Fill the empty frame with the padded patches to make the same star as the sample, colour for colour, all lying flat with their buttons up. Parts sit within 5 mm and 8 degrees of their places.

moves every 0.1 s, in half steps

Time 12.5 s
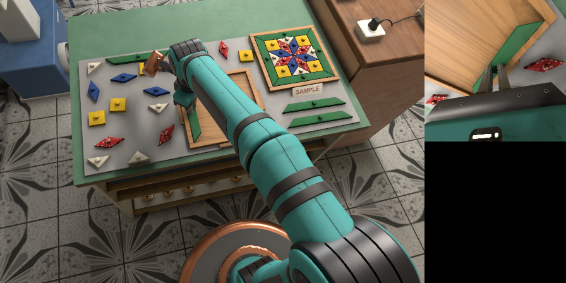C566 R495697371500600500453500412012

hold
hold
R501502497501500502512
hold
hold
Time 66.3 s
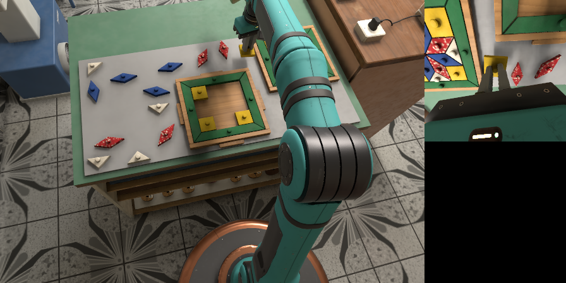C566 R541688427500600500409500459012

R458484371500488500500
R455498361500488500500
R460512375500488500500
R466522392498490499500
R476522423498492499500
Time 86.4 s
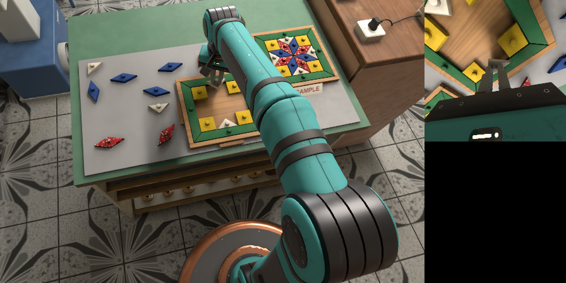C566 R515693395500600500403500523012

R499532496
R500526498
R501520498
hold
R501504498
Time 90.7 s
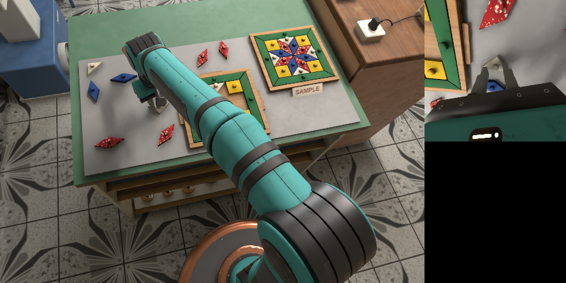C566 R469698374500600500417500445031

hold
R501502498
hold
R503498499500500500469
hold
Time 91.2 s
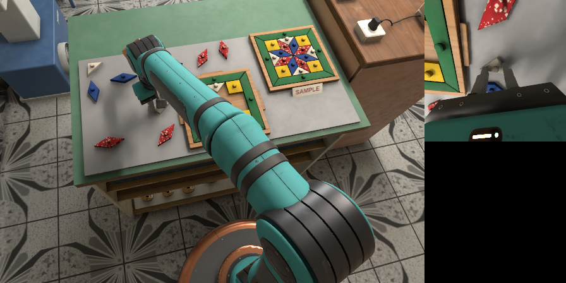C566 R469699374500600500417500445023

hold
hold
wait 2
R501468498
R504440498500502500500
R516424498500510500500
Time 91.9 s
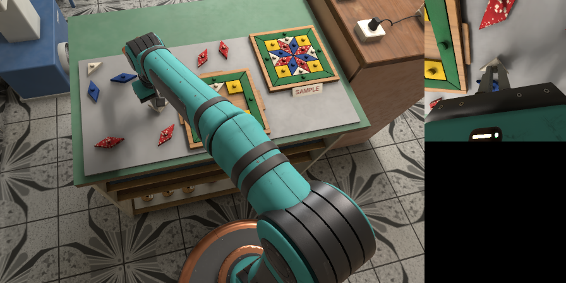C566 R469696374500600500417500445012

R533432501500520500500
R568450506500542500500
R601466510500564500500
R628480512500580500500
R637490514501586498500
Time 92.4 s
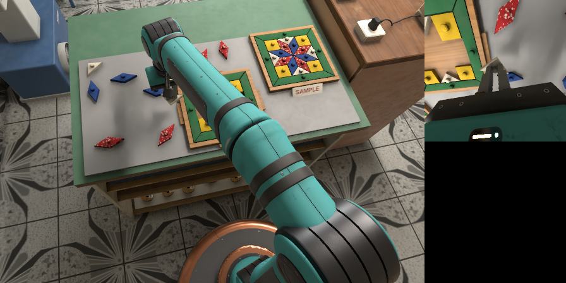C566 R483686375499600499404499473012

R641494516501588498500
R641498514500588498500
R642498515500588498500
R642498513502588498500
R640504515502588498500
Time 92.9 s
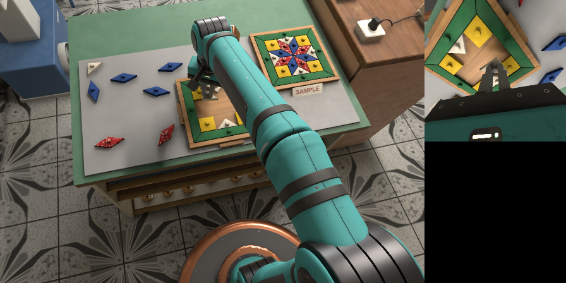C566 R511686378499600500406499533012

R639508515501586497500
R624518512499578498500
R608524510499568498500
R578524506500550497500
R552518504500534497500
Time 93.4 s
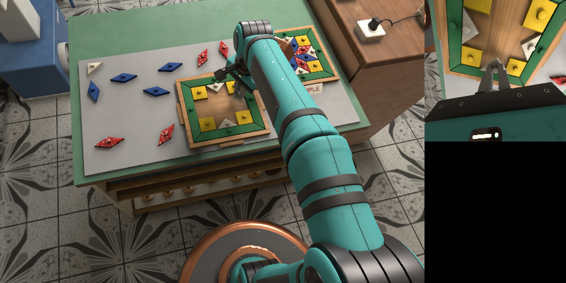C566 R534689381499600500435499576012

R527510502500518497500
hold
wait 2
R501498498
hold
R501506498
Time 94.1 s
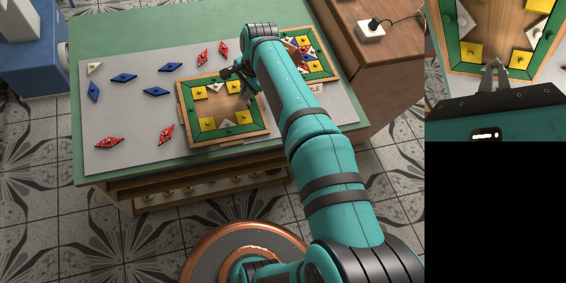C566 R538690382500600500442500581012

R498518499
R498528499500502500500
R497532498
R500528497
R500522497
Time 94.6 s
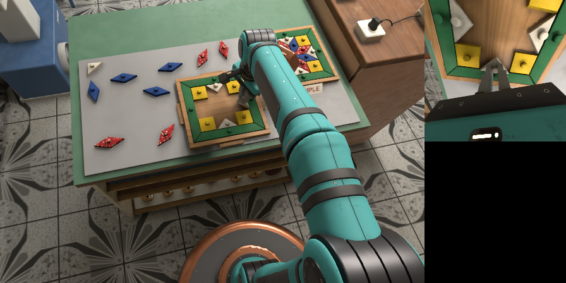C566 R537696382500600500442500582012

R500514497
hold
hold
R501500498
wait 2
R500498500500500500512
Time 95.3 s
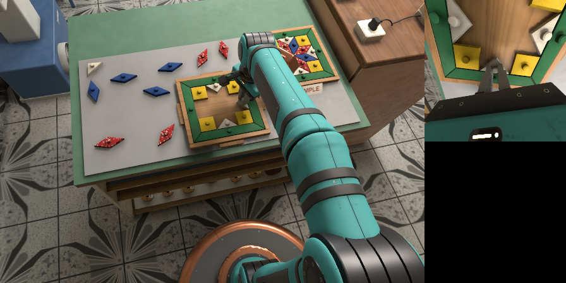C566 R537698381500600500442500582014

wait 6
R500498497
hold
hold
R500474497
R494454498500498500507
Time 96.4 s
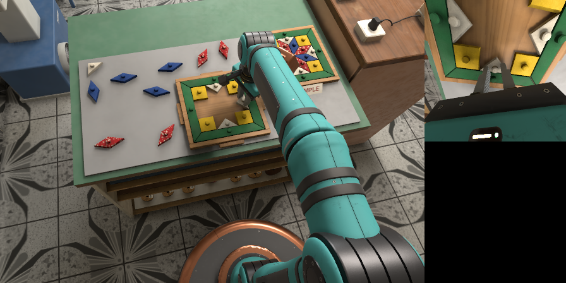C566 R537696382500600500442500582024

R473444503500494500500
R444454509500486500500
R402472523500470500500
R366484532500456500500
R340492538500446500500
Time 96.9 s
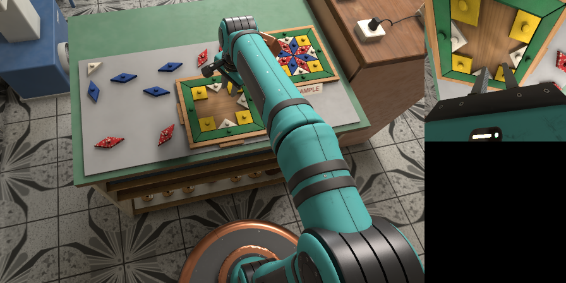C566 R522689385500600500429500571031

R331496537500442500500
R329498538501440501500
R329498537501440502500
R329498538499440503500
R328498538499440503500
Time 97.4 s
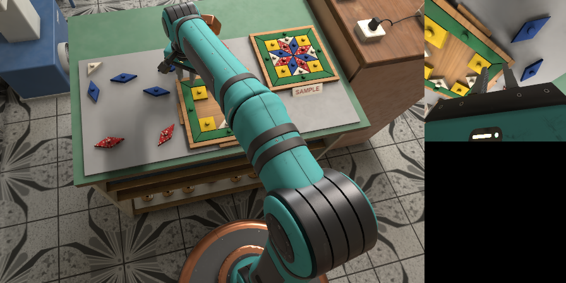C566 R487689393501600500407501536031

R329498537499440503500
R327498539501440502500
R328498538500442502500
R330500539500442502500
R330500540500442502500
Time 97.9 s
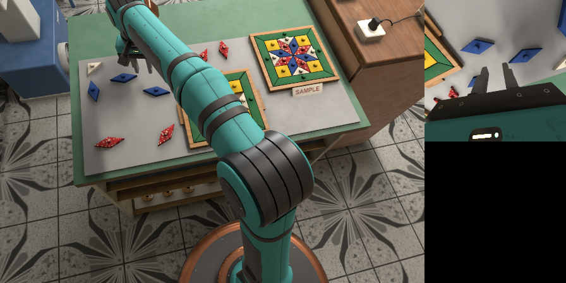C566 R453689401501600500400501495031

R332500539500440502500
R330500539500440502500
R333502538500440502500
R348508536499446502500
R370514530499454502500
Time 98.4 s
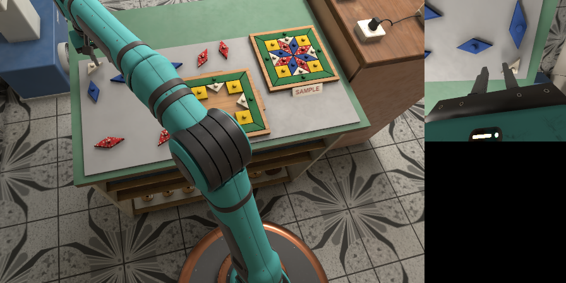C566 R420690409501600500410501456031

R404514523501466503500
R438512515501478503500
R467506508501488503500
hold
hold
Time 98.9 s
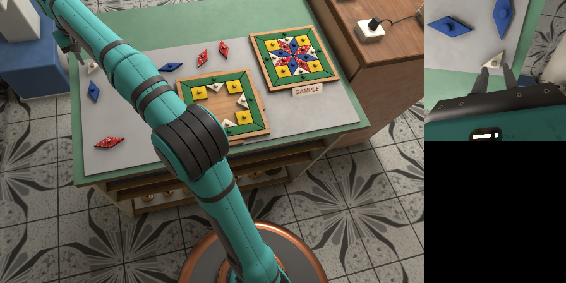C566 R409692412500600500417500445031

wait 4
R506494499
hold
hold
R503496499
hold
hold
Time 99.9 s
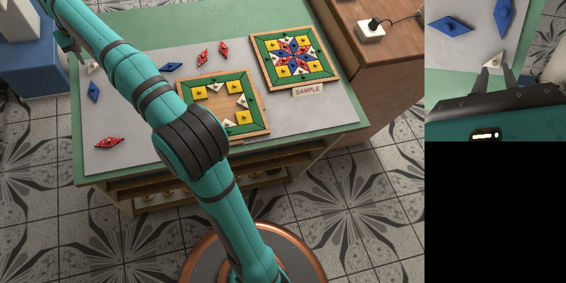C566 R409692412500600500417500445031

R503516499
R506532499
R506540499
R504532501
R503518499
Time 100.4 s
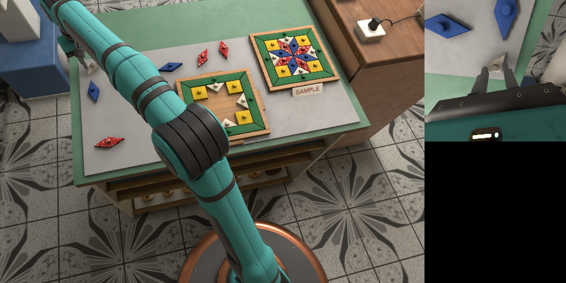C566 R409698412500600500417500445031

hold
R503502499
hold
R503496499500500500469
hold
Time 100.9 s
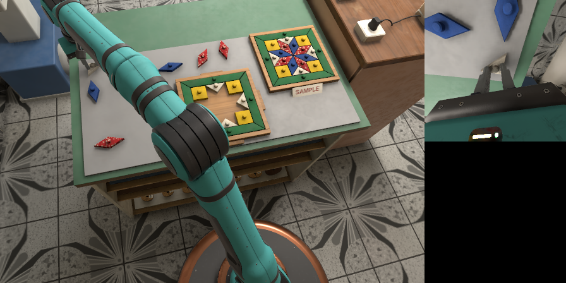C566 R410699412500600500417500445013

hold
hold
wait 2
R501468498
R504440498
R514424493500508500500
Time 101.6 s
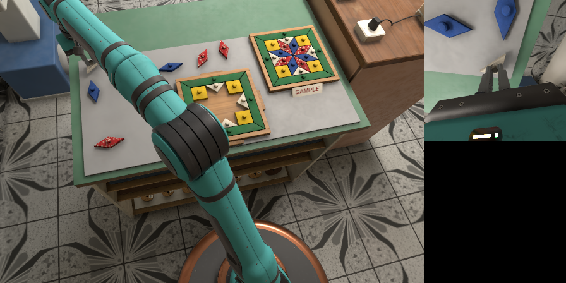C566 R410694412500600500417500445012

R532430485500522500500
R563450474500544500500
R592468460500566500500
R615478450500580500500
R624486445500586500500
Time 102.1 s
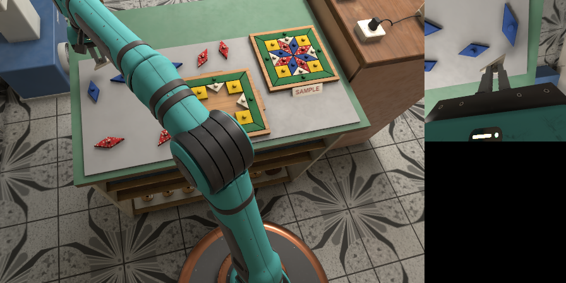C566 R424686406500600500402500479012

R628492444500588500500
R628496444500588498500
R627496445500588498500
R629496445500588498500
R629496444500588498500
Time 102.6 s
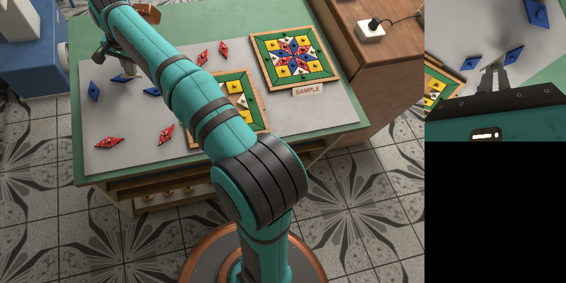C566 R450685395499600500408499540012

R629496445500588500500
R629498445499588498500
R628498446499588498500
R628498446499588499500
R628498445500588497500
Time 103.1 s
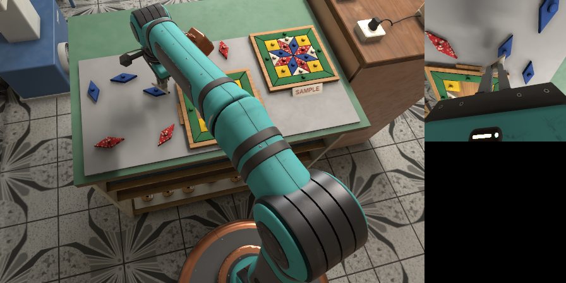C566 R475686384499600500449500586012

R628502444501588498500
R624508447501586498500
R611516451500578500500
R595522460498568500500
R570522470498550498500
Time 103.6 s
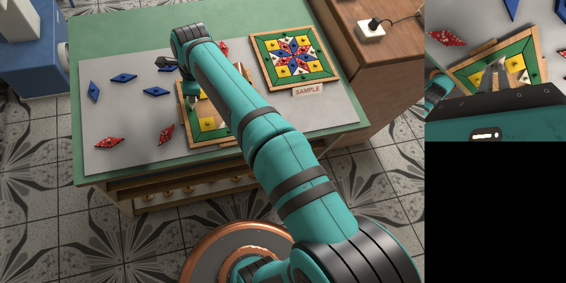C566 R498688374499600500503500600012

R548518481498534498500
R525510489500518498500
hold
hold
hold
hold
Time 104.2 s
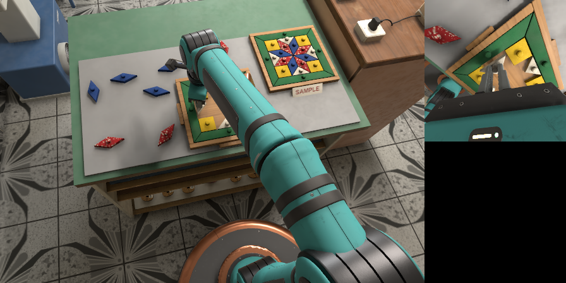C566 R502691373500600500514500599012

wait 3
R500498498
hold
hold
R502510498500502500500
R502522498
R502532498
R502532498
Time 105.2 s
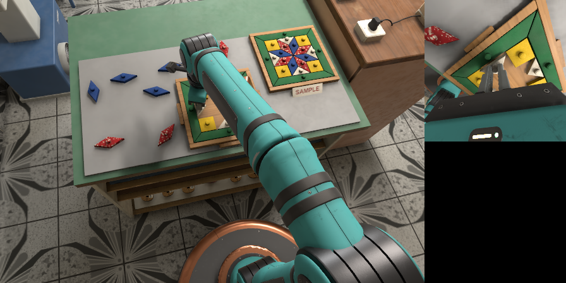C566 R502694373500600500515500599012

R502526498
R502520498
hold
hold
hold
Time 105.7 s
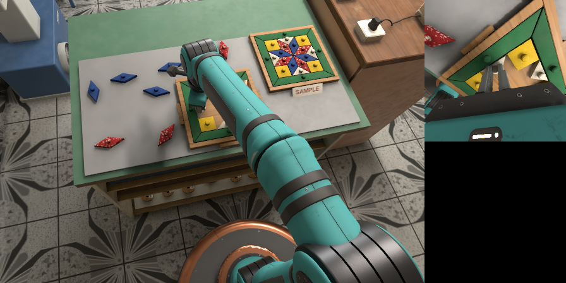C566 R502698372500600500515500599012

R500500498500500500512
hold
hold
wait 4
R502474500
R498452500500498500507
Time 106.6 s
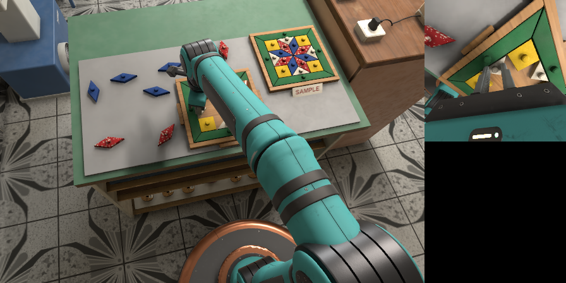C566 R502698372500600500515500599024

R479444509500490500500
R452454519500478500500
R412472538500452500500
R381484552500428500500
R359492562500412502500
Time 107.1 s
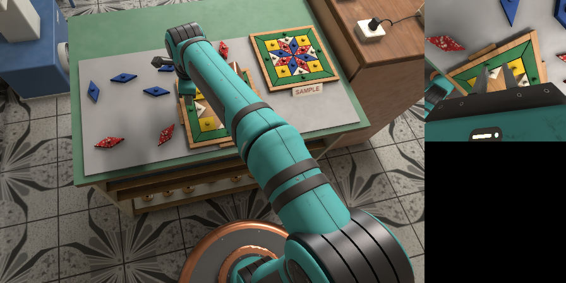C566 R491689378501600500493500600031

R349496564500404502500
R348498566500402502500
R348498567499402502500
R348500566501402503500
R351502564501404503500
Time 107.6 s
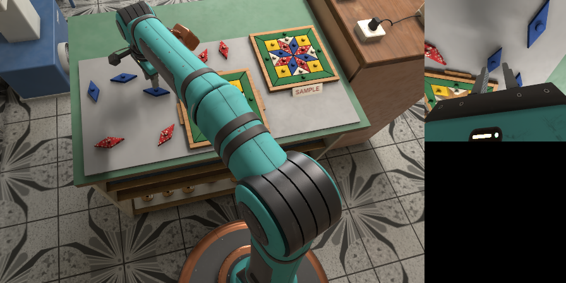C566 R461689391501600499432501574031

R365508558501412501500
R384512551501424502500
R415514537501444502500
R445510525501462502500
R472506511501480502500
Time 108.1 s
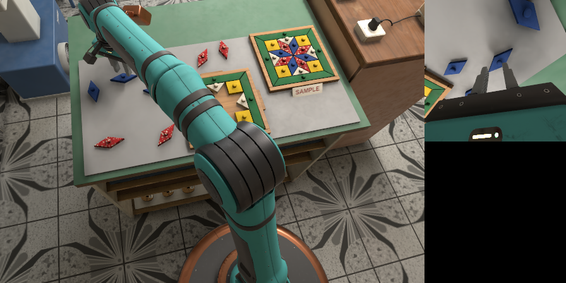C566 R438692401501600500405501532031

R489500504
R498498501
R502496499501500502500
R502498499
hold
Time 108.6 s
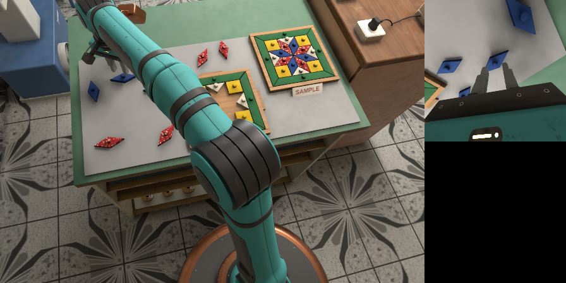C566 R436692402500600500404500528031

R502508499
R504524501
R506536500
R506536500
R504526499
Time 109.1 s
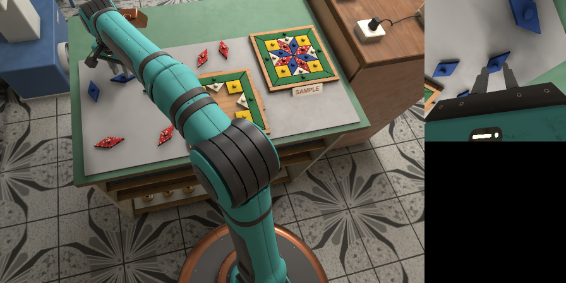C566 R437696402500600500404500528031

hold
hold
hold
R502498499500500500469
hold
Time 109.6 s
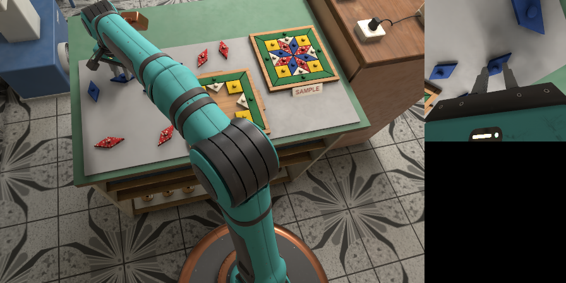C566 R437699402500600500404500528021

hold
hold
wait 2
R501468498
R503442497
R519422493500502500500
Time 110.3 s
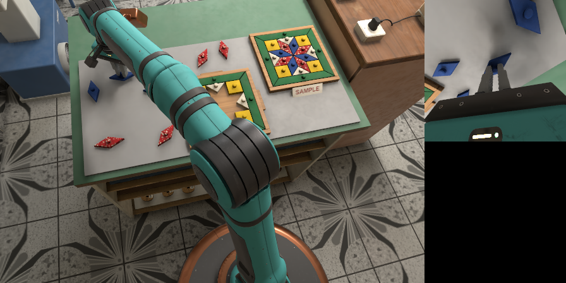C566 R437694402500600500404500528012

R542426488500504500500
R585446477500510500500
R623466465500514500500
R652482457500518500500
R661490452500520500500
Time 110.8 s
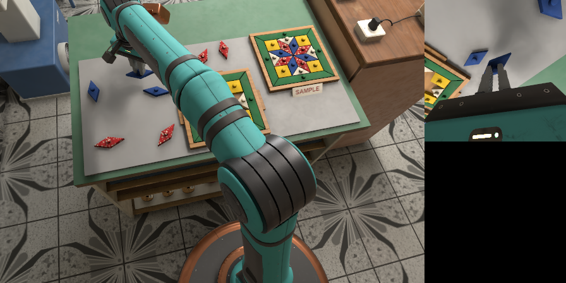C566 R457686396500600500407500536012

R664494453500520500500
R664496452499520498500
R667496452499520498500
R665498452501520497500
R666498453501520497500
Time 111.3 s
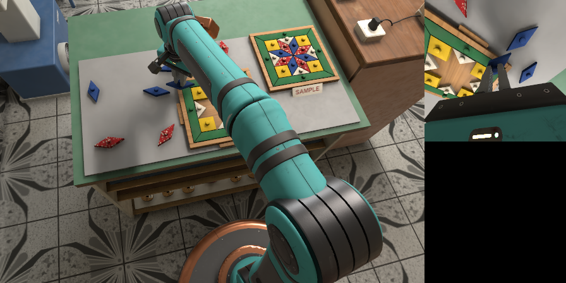C566 R489686387499600500413499549012

R665498452501520497500
R667500453499520498500
R662504454499518498500
R646516457499516498500
R623524463501514497500
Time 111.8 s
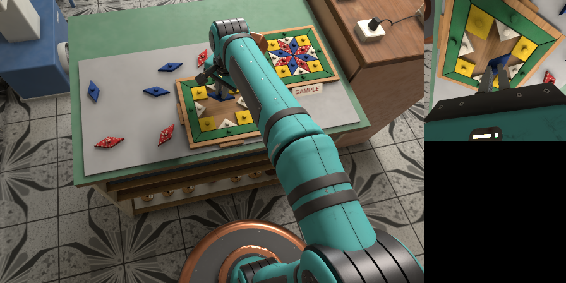C566 R521687378499600500420499560012

R592526473500512497500
R561520481
R534510491
hold
hold
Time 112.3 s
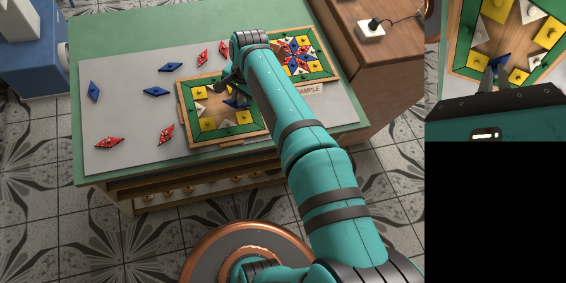C566 R531690375500600500422500563012

hold
hold
R499512498500502500500
R499524498
R499532498
R499532498
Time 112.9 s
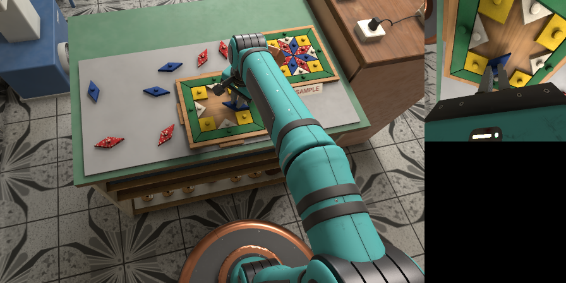C566 R531694375500600499423501564012

R500526497
R500520497501500502500
hold
hold
hold
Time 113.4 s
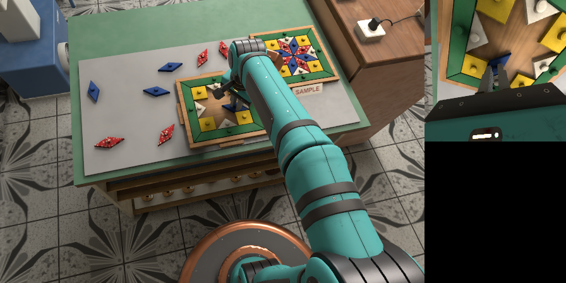C566 R531698375500600500423500564012

R500500500500500500512
hold
hold
hold
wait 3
R500474497
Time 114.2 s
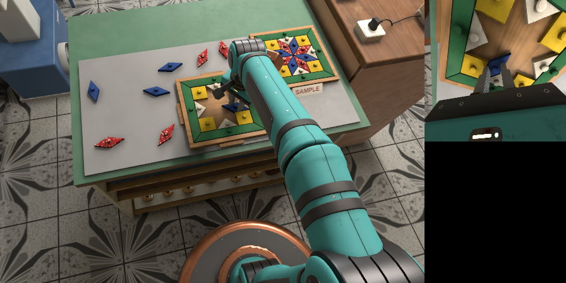C566 R531698375500600500423500564024

R497452500500500500507
R480444511
R458454527
R425472554500498500500
R398486571
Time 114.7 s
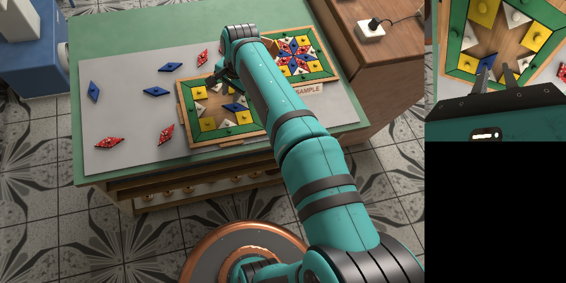C566 R526690379500600500423500564031

R380492584500496500500
R372496589500496500500
R370496590500496500500
R369498589501496502500
R370500590501496502500
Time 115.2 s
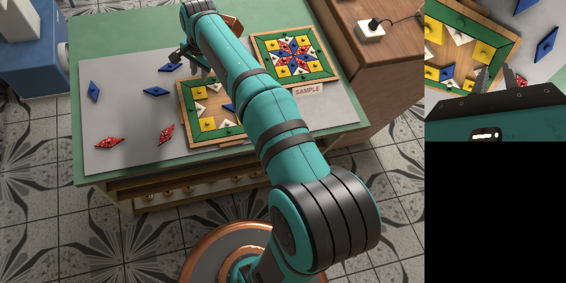C566 R498689399501600500421501561031

R371502588501496502500
R384510582501496502500
R399514569
R427514550
R452510533501498502500
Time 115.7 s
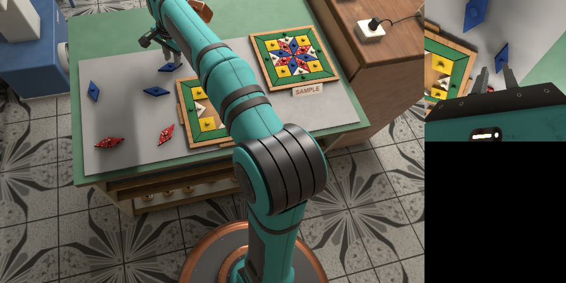C566 R477691414501600500420501560031

R476504518
R490502507
hold
hold
hold
R503516500
